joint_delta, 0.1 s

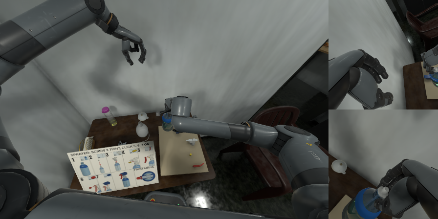R joints 53 43 -72 119 21 -74 77, 534 22 320, 10 4 -99, 96 25 11, 15, tips 17 30 123, 25 65 125, 6 59 124, -14 43 56. L joints 79 76 -51 103 106 -70 -3, 601 182 580, 1 -1 -100, -64 77 -1, 30, tips 16 -24 123, 26 -69 124, 6 -70 124, -13 -40 66. Torso joints 821. Base. Head 6 49. Camera 128 8 804, 66 7 -75, 10 -100 0

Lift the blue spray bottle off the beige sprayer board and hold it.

R498505502503501504499485t504528489i498482493m500491496r500500500 L503495498499496499504501t500500500i500500500m500500500r500500500 B500500476 E500500
